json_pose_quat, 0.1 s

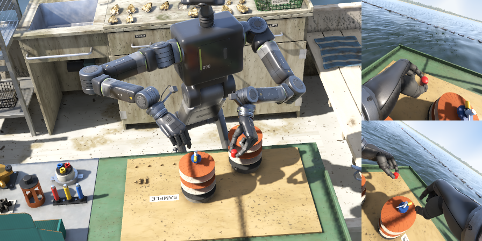R 484 -297 286, 20 24 -95, 93 27 26, 11, tips 15 29 124, 15 65 126, 7 43 74, -10 40 66, -22 39 60. L 552 -128 238, 22 -70 -68, -95 -30 0, 8, tips 15 -32 124, 16 -65 126, 6 -45 63, -10 -43 56, -22 -42 51. Base. Camera 1807 -693 1538, -74 22 -64, 34 94 -8
{"right": {"position": [0.484, -0.297, 0.286], "rotation": [0.008, 0.582, 0.798, 0.157], "gripper": 0.011, "thumb": [0.015, 0.029, 0.124], "index": [0.015, 0.065, 0.126], "middle": [0.007, 0.043, 0.074], "ring": [-0.010, 0.040, 0.066], "little": [-0.022, 0.039, 0.060]}, "left": {"position": [0.552, -0.128, 0.238], "rotation": [0.239, 0.738, -0.541, 0.324], "gripper": 0.008, "thumb": [0.015, -0.032, 0.124], "index": [0.016, -0.065, 0.126], "middle": [0.006, -0.045, 0.063], "ring": [-0.010, -0.043, 0.056], "little": [-0.022, -0.042, 0.051]}, "base": [0.000, 0.000, 0.000]}

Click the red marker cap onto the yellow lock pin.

{"right": {"position": [0.478, -0.302, 0.288], "rotation": [-0.026, 0.628, 0.754, 0.191], "thumb": [0.015, 0.028, 0.124], "ring": [-0.010, 0.040, 0.065]}, "left": {"position": [0.524, -0.175, 0.254], "rotation": [0.251, 0.717, -0.570, 0.314], "gripper": 0.000, "thumb": [0.016, -0.044, 0.121], "index": [0.017, -0.054, 0.122], "ring": [-0.011, -0.043, 0.055]}}
